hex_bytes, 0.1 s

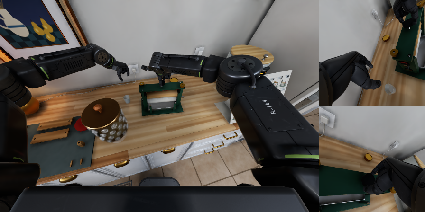R 18 427 519, -1 100 -2, 40 3 92, 21, tips 12 15 105, 12 59 105, 6 38 53, -9 36 47, -19 35 43. L -206 394 525, -1 100 1, -47 0 -88, 26, tips 13 -12 105, 12 -66 105, 5 -37 62, -9 -34 55, -18 -33 50. Base. Head 0 52. Camera 661, 0 79 61, 100 0 0

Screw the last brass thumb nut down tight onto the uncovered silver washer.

8087E3807800800800B848087E28027FD81A805800800800800800800800800800800800800800800800AC0800800800800800800800800800800800800800800800800800800800800
